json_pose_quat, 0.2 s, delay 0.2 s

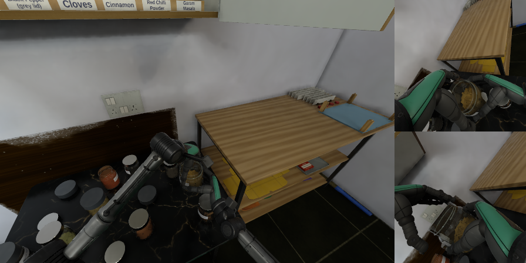R 467 21 897, 42 91 -1, 91 -42 1, 85, tips 15 -5 124, 21 95 125, 4 95 126, -13 95 121, -27 91 109. L 464 22 951, 0 1 -100, -92 39 0, 96, tips 15 19 119, 21 -111 122, 4 -114 122, -13 -114 118, -28 -109 99. Base. Head 0 36. Camera 108 0 1404, 79 0 -62, 0 -100 0
{"right": {"position": [0.467, 0.021, 0.897], "rotation": [0.377, -0.594, -0.387, -0.596], "gripper": 0.085, "thumb": [0.015, -0.005, 0.124], "index": [0.021, 0.095, 0.125], "middle": [0.004, 0.095, 0.126], "ring": [-0.013, 0.095, 0.121], "little": [-0.027, 0.091, 0.109]}, "left": {"position": [0.464, 0.022, 0.951], "rotation": [0.002, -0.554, 0.833, 0.002], "gripper": 0.096, "thumb": [0.015, 0.019, 0.119], "index": [0.021, -0.111, 0.122], "middle": [0.004, -0.114, 0.122], "ring": [-0.013, -0.114, 0.118], "little": [-0.028, -0.109, 0.099]}, "base": [0.000, 0.000, 0.000], "head": [-0.001, 0.620]}

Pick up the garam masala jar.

{"right": {"gripper": 0.070, "thumb": [0.017, 0.044, 0.123], "index": [0.020, 0.064, 0.124], "middle": [0.004, 0.080, 0.124], "ring": [-0.013, 0.088, 0.122], "little": [-0.026, 0.090, 0.109]}, "left": {"position": [0.464, 0.023, 0.966], "thumb": [0.016, 0.020, 0.119], "index": [0.021, -0.115, 0.119], "little": [-0.028, -0.111, 0.097]}}
